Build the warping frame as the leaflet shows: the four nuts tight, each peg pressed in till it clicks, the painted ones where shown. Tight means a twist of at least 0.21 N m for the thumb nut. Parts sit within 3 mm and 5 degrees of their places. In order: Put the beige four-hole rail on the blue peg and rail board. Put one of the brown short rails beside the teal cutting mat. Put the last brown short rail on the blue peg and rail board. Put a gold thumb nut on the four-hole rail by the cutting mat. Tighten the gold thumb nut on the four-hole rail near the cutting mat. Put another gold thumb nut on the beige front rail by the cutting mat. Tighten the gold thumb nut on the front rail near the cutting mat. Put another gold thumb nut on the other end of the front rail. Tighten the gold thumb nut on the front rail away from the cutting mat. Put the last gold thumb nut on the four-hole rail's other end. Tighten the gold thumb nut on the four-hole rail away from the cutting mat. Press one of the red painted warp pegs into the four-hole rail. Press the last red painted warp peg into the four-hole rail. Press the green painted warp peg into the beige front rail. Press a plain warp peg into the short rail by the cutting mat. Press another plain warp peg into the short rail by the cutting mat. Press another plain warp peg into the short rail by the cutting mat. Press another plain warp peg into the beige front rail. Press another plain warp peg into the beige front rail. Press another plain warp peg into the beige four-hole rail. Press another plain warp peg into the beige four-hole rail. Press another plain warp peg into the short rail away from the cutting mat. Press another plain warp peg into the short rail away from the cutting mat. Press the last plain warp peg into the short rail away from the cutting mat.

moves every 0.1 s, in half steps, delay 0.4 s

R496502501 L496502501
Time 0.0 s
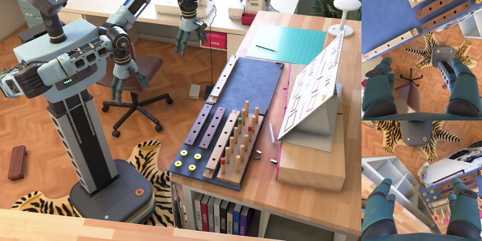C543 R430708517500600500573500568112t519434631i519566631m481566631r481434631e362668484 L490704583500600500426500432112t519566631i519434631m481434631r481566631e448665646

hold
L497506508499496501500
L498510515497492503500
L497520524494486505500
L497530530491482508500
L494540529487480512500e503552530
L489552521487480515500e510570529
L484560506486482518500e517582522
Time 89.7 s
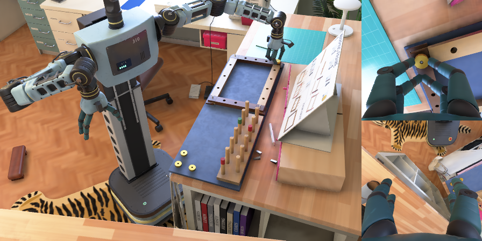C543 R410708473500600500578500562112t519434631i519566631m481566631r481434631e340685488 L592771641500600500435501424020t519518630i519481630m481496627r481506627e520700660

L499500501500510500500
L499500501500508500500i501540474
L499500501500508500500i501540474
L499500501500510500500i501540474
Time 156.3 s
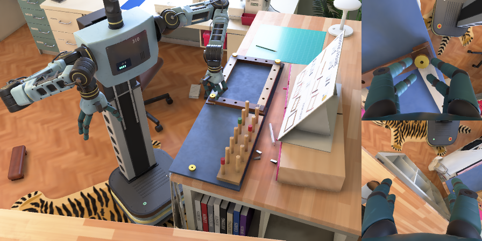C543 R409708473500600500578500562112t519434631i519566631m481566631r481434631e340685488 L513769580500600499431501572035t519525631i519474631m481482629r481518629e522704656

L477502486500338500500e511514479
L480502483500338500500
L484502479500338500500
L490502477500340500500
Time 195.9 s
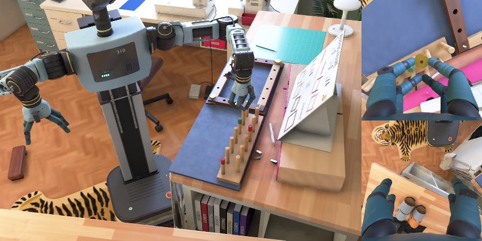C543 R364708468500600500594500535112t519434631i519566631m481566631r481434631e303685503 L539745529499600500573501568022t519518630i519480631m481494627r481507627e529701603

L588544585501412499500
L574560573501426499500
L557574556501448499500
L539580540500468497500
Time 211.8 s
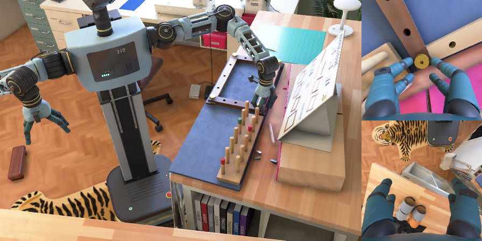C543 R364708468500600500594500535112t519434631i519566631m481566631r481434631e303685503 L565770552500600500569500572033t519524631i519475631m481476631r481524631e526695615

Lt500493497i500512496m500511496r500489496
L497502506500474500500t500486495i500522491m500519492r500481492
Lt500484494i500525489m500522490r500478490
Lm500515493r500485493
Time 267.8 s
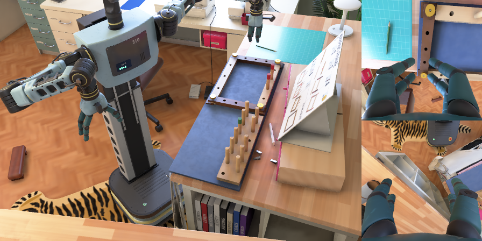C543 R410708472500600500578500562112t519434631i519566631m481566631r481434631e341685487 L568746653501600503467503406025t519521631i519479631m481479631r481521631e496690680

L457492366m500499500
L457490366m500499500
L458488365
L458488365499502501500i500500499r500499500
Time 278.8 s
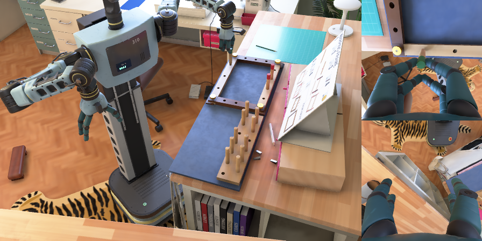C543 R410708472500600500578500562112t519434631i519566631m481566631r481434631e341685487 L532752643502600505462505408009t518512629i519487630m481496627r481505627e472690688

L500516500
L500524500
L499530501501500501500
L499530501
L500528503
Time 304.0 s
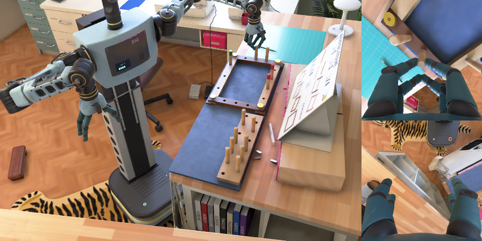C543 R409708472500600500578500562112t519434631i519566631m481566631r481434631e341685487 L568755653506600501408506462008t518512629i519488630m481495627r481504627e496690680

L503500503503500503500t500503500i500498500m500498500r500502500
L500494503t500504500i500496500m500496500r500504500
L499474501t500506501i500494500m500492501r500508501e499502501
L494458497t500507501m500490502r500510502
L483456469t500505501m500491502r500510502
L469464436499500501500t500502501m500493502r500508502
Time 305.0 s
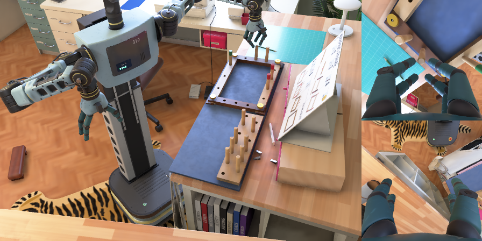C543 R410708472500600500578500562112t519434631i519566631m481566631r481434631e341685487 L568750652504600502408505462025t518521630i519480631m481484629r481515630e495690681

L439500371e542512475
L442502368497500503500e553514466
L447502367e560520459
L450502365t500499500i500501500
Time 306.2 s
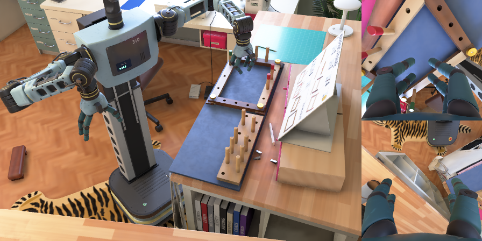C543 R410708472500600500578500562112t519434631i519566631m481566631r481434631e340685487 L545747592502600501408502462025t518520631i519480631m481479631r481521631e517696663

L480502359
L482500362497500500500
L485500373497500500500
L485502392
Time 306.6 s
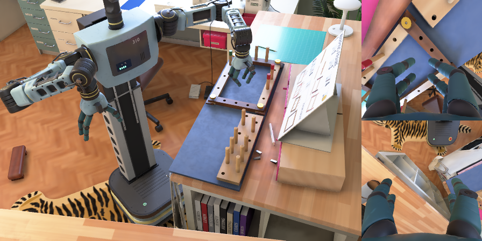C543 R410708472500600500578500562112t519434631i519566631m481566631r481434631e340685487 L542747570501600501408502462025t518520631i519480631m481479631r481521631e527702644

L490502417
L493502444
L496500469
hold
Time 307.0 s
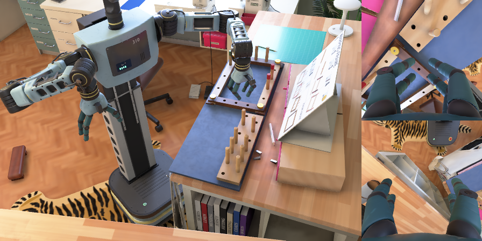C543 R410708472500600500578500562112t519434631i519566631m481566631r481434631e340685487 L539747547500600501408501462025t518520631i519480631m481479631r481521631e531705623

hold
hold
hold
L500502503
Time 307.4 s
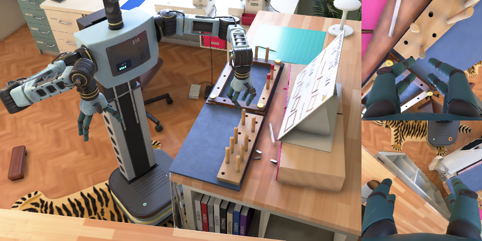C543 R409708472500600500578500562112t519434631i519566631m481566631r481434631e340685487 L538747536500600501408501462025t518520631i519480631m481479631r481521631e531706611

hold
L501504504
hold
L501502504
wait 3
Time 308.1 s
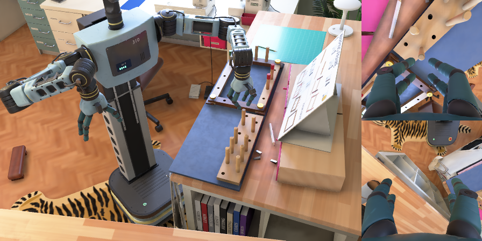C543 R409708472500600500578500562112t519434631i519566631m481566631r481434631e340685487 L538747535501600500408501462025t518520631i519480631m481479631r481521631e531706611

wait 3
L500512503
L499524501500500503500
L499534501
L497538503
L499536501
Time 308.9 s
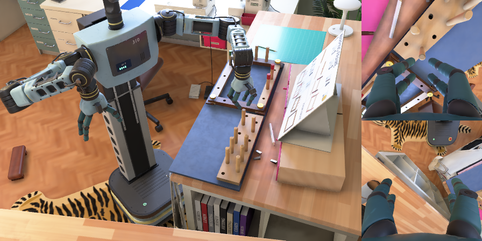C543 R409708472500600500578500562112t519434631i519566631m481566631r481434631e340685487 L538747535501600500408501462025t518520631i519480631m481479631r481521631e531706611

L500530503t500495500i500505500m500506500r500495500
L500522503r500490500
L500514503t500495500i500505500m500506500r500496500
Lt500495500i500505500m500506500r500495500
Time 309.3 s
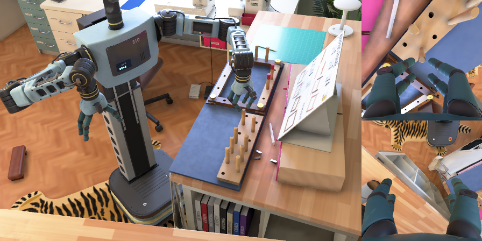C543 R409708472500600500578500562112t519434631i519566631m481566631r481434631e340685487 L538751535500600500408500462025t518520631i519480631m481479631r481521631e531708611

Lt500496500i500505500r500497500
L499498501t500489495i500517493m500517492r500483493
L499490501t500479488i500533480m500531480r500468481
L499474501t500475485i500537474m500533476r500467476
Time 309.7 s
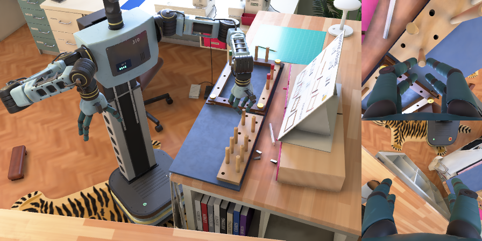C543 R409708472500600500578500562112t519434631i519566631m481566631r481434631e340685487 L538755535499600500408499462016t518516631i519484631m481485631r481514631e530709612

L500460508t500479488i500534478m500525482r500474482
L505460544i500534477m500525482
L510468585501498499500t500479488i500535476m500526481r500473481
L516480618t500478488i500536475m500528480r500472480
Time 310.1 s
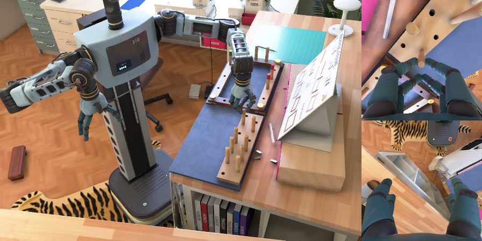C543 R409708472500600500578500562112t519434631i519566631m481566631r481434631e340685487 L538755535500600500408500462009t518512630i519487631m481495628r481505628e530709612

L518490638t500477487i500537473m500528478r500471478
L519496645i500538473m500529478
L519498645501500499500
L519500645
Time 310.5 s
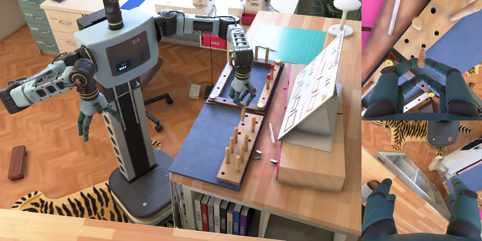C543 R409708472500600500578500562112t519434631i519566631m481566631r481434631e340685487 L539749540500600500408500462008t518511629i519487631m481495628r481505628e531707617

L519502645
L519502645
L517502647503500500500
L517502647e426462603
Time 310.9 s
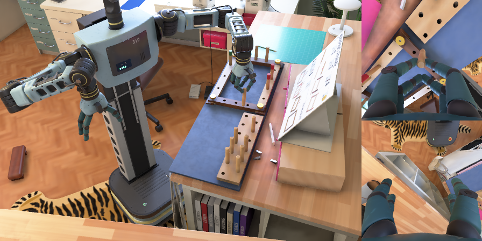C543 R410708472500600500578500562112t519434631i519566631m481566631r481434631e340685487 L541747560501600499408500461008t518511629i519487631m481495628r481505628e529704638

L516502645e419466593
L517502644501500499500e414470584
L517502644e410474577
L519500645
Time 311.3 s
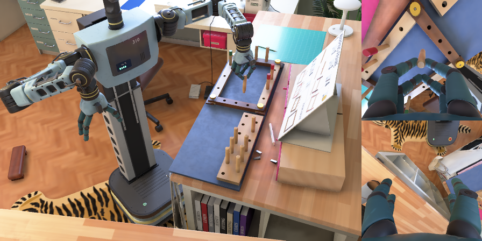C543 R410708472500600500578500562112t519434631i519566631m481566631r481434631e340685487 L545747582502600500408501461008t518511629i519487631m481495628r481505628e520697658

L517502644501500499500t501477487i500538472
L517502644
L517502644503500497500
L517500644e432492529
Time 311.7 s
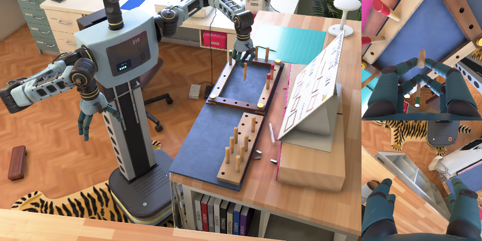C543 R410708472500600500578500562112t519434631i519566631m481566631r481434631e341685487 L548747606502600500408502461008t518511629i519487631m481495628r481505628e506692673

L518500641
L515502630
L513502612
L509502587
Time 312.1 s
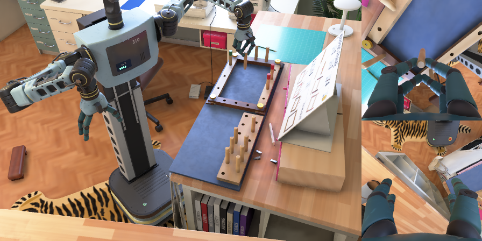C543 R410708472500600500578500562112t519434631i519566631m481566631r481434631e341685487 L551747632503600500408503461008t519511629i519487631m481495628r481505628e492688682

L506502563i500539471r500470477
L503502536
L501502518
L498500507501500499500
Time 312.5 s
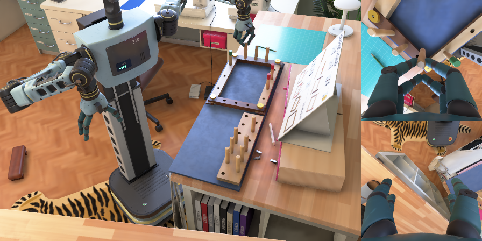C543 R410708472500600500578500562112t519434631i519566631m481566631r481434631e341685487 L554747651503600500408503461008t519511629i519487631m481495628r481505628e484688685

hold
hold
hold
hold
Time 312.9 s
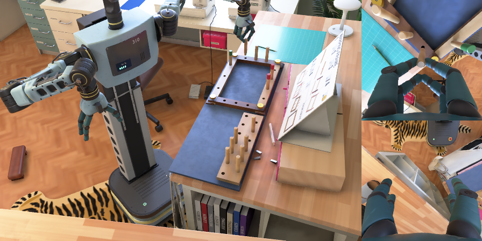C543 R410708472500600500578500562112t519434631i519566631m481566631r481434631e341685487 L555747660503600501408503461008t519511629i519487631m481495628r481505628e482688686

hold
L497502500
L496502498
hold
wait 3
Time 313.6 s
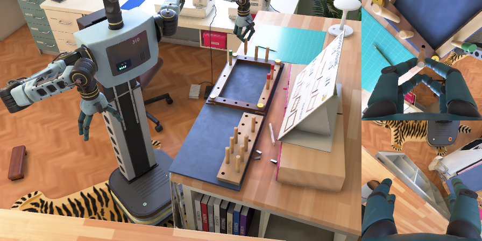C543 R410708472500600500578500562112t519434631i519566631m481566631r481434631e341685487 L555747661504600501408504461008t519511629i519487631m481495628r481505628e481688686

hold
Lt499478488i501539470
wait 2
L499504499
L500508497
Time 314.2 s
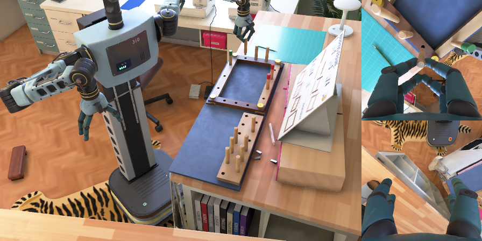C543 R410708472500600500578500562112t519434631i519566631m481566631r481434631e341685487 L555747660504600501408504461008t519511629i519487631m481495628r481505628e481688686

L499512496
L499514496
L499514496
L499514499
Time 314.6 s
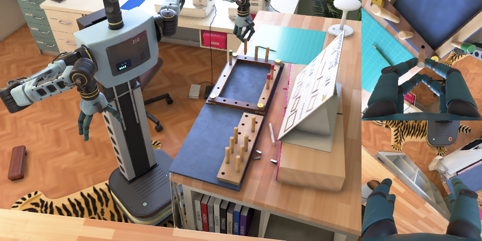C543 R410708472500600500578500562112t519434631i519566631m481566631r481434631e341685487 L555747660504600501408504461008t518511629i519487631m481495628r481505628e481688686

L499514499
L497514500
L497514500
L497514500
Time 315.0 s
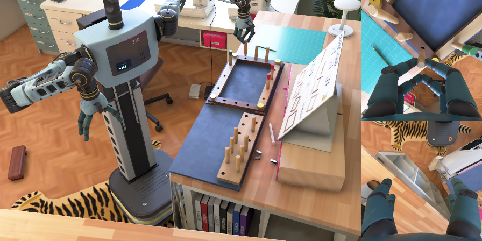C543 R410708472500600500578500562112t519434631i519566631m481566631r481434631e341685487 L555749659504600502408504461008t518511629i519487631m481495628r481505628e482688685

L499514501
L499514501i501539469m500529477
L499514501
L499502501i501540468m500530476r500470476
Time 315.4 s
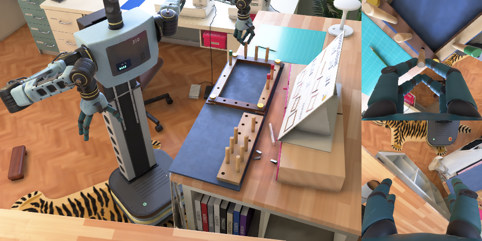C543 R410708472500600500578500562112t519434631i519566631m481566631r481434631e341685487 L555751659504600502408504461008t518511629i519487631m481495628r481505628e482688685

Lt501477488r500469476
hold
hold
hold
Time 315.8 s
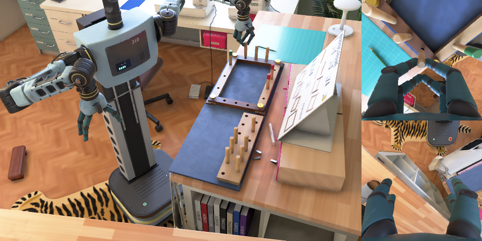C543 R409708472500600500578500562112t519434631i519566631m481566631r481434631e341685487 L555752659504600501408504461008t518512629i519488630m481495628r481505628e482688685

hold
L499496501t499474486i500541466m500532474r500467473
L499490501t499474485i501541465m500532473
L495482507
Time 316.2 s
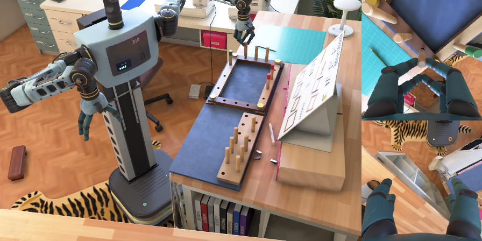C543 R410708472500600500578500562112t519434631i519566631m481566631r481434631e341685487 L555752659504600501408504461008t519512630i519488630m481495628r481505628e482688685

L494480511
L494484511
hold
hold
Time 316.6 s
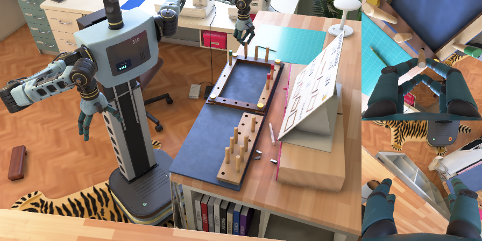C543 R410708472500600500578500562112t519434631i519566631m481566631r481434631e341685487 L555751659504600501408504461008t518512630i519488630m481495628r481505628e482688685

hold
hold
hold
hold
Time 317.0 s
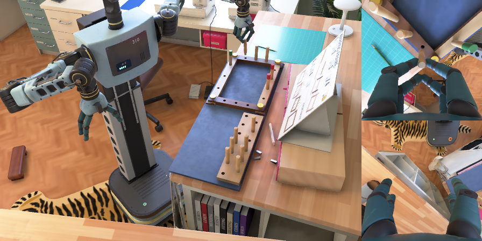C543 R410708472500600500578500562112t519434631i519566631m481566631r481434631e341685487 L555748661504600501408504461008t518512630i519488630m481495628r481505628e481687686

hold
L497502497
L496504493
L496506490
L496506487
L496506487
L496508490
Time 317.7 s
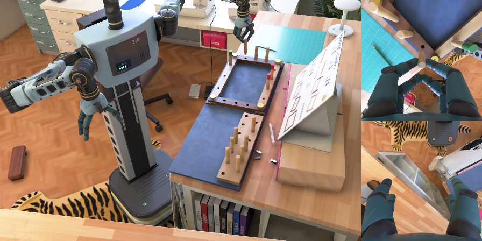C543 R410708472500600500578500562112t519434631i519566631m481566631r481434631e341685487 L555748660504600501408504461008t518512630i519488630m481495628r481505628e481687686

L497512494
L499514499
L499514501
L499514501
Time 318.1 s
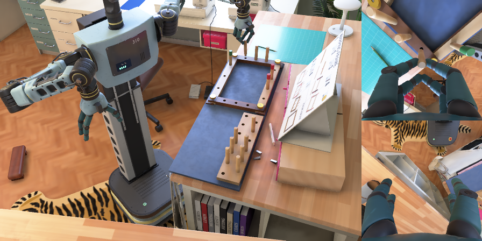C543 R410708472500600500578500562112t519434631i519566631m481566631r481434631e341685487 L554749658504600502408504462008t518512630i519488630m481495628r481505628e482687685

L499514501
L499514501
L499514501
L499512501
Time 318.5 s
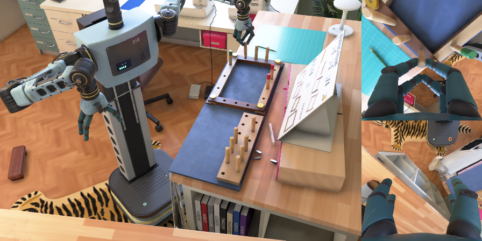C543 R410708472500600500578500562112t519434631i519566631m481566631r481434631e341685487 L554751658504600501408504461008t518512629i519488630m481495628r481505628e482687685

hold
hold
Lt501475486i500541464m500533472r500467472
hold
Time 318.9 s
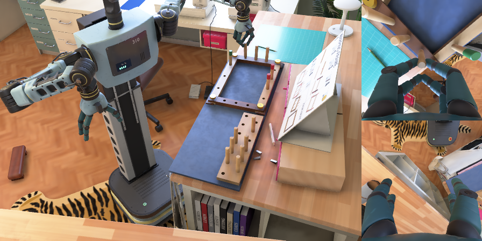C543 R410708472500600500578500562112t519434631i519566631m481566631r481434631e341685487 L554753658504600501408504461008t518512629i519488630m481495628r481505628e482687685

hold
L504512504497500506500
L510522508492500512500
L510528508
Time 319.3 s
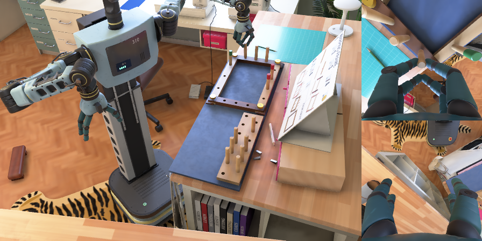C543 R410708472500600500578500562112t519434631i519566631m481566631r481434631e341685487 L554753658504600501408504462007t518512629i519488630m481495628r481505628e482687685

L507528505
L503524503500500503500
Li500539466
hold
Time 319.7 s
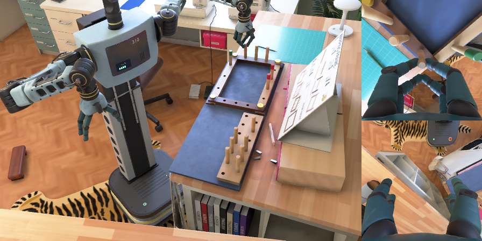C543 R409708472500600500578500562112t519434631i519566631m481566631r481434631e341685487 L555755658500600499408500461007t519512629i519489629m481495628r481505628e484688685

hold
L500508503t500486494i500523486m500519488r500481488
L500500503t500499500i500501500m500501500r500501500
L500496503t500502500i500498500m500498500r500502500
L501490501t500504500i500497500m500496500r500504500
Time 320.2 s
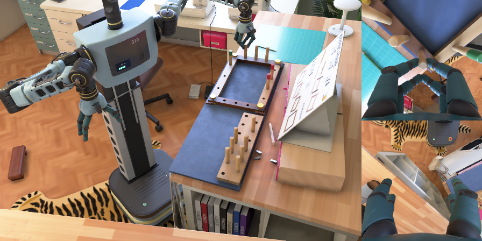C543 R409708472500600500578500562112t519434631i519566631m481566631r481434631e341685487 L555756658499600498408498461008t519513630i519489629m481495628r481505628e486688684

L499474501t500505500i500495500m500491501r500508501e494502503
L499458496t500506501i500493501m500489502r500510502e496498501
L494450470500502500500t500504501m500490502r500510502
L493452439500506500500t500501501i500496502m500493502
L490462403500508500500m500495501r500505501
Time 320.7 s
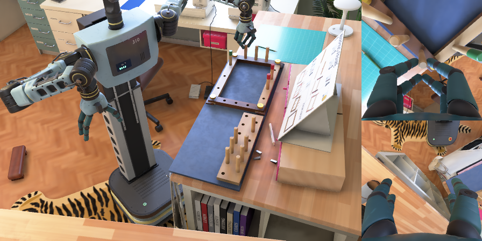C543 R410708472500600500578500562112t519434631i519566631m481566631r481434631e341685487 L556755659498600498408497461014t519517630i519486629m481493628r481508628e486688684

L491476381500508500500m500497501
L489488366500506500500
L488494362500506500500e565514470
L488498359500506500500
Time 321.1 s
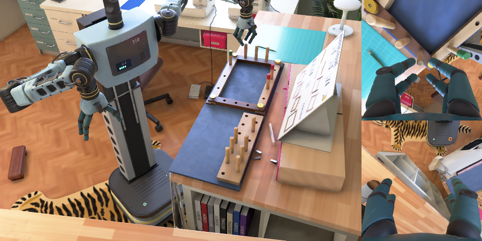C543 R410708472500600500578500562112t519434631i519566631m481566631r481434631e341685487 L555748655498600498407498462026t519522631i519480630m481482630r481518630e486688684

L488500359499508499500
L488502359499508499500
L487502361499508499500
L487502361499508499500
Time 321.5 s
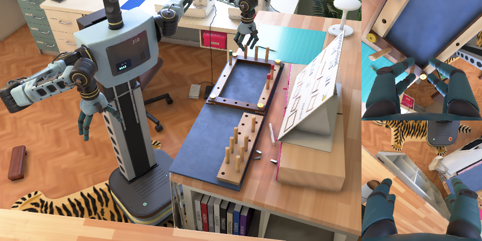C543 R410708472500600500578500562112t519434631i519566631m481566631r481434631e341685487 L554745635498600499406498466026t519521631i519479631m481479631r481521631e494688681

L488502359499508499500
L488500359499508499500
L488500359499508499500
L485502359499508499500
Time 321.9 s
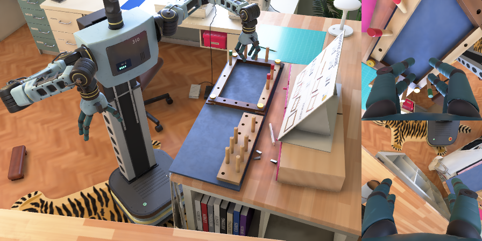C543 R410708472500600500578500562112t519434631i519566631m481566631r481434631e340685487 L553745612498600500405498470026t519521631i519479631m481479631r481521631e507691673

L485502359499508499500
L487502361499508499500
L488502359499508499500
L488500359499508499500e530514364
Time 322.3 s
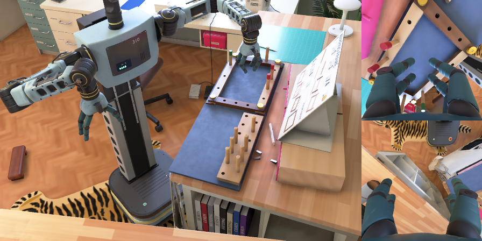C543 R410708472500600500578500562112t519434631i519566631m481566631r481434631e340685487 L552744589499600500403499474026t519521631i519479631m481479631r481521631e520697658

L488500359
L488502359500506497500
L488504362499506496500t500499500i500501500m500501500
L488506371499508496500r500499500
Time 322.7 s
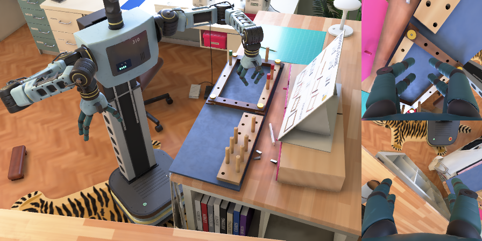C543 R410708472500600500578500562112t519434631i519566631m481566631r481434631e340685487 L550745566499600500402499479026t519521631i519479631m481479631r481521631e529703639

L488508383
L492510408497506497500
L495514435497506497500
L499512463
